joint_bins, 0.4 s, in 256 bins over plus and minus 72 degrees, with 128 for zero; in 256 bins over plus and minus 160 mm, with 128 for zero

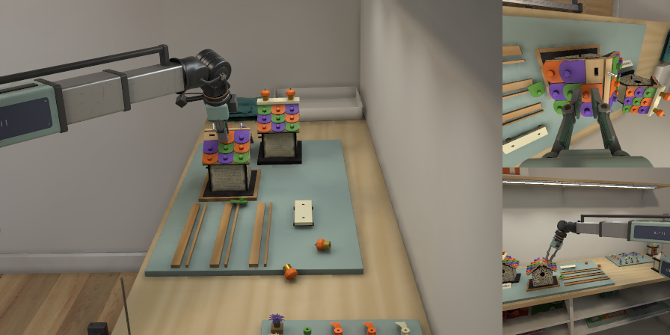R joints 45 90 130 130 21 -69 -138, 669 -513 189, 49 -1 -87, 87 -1 49, 17. Torso joints 700. Base. Camera -977 -720 730, 93 8 -36, 6 -100 -5

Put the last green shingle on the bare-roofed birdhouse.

130 131 127 127 129 122 168 64 128 128 128 128
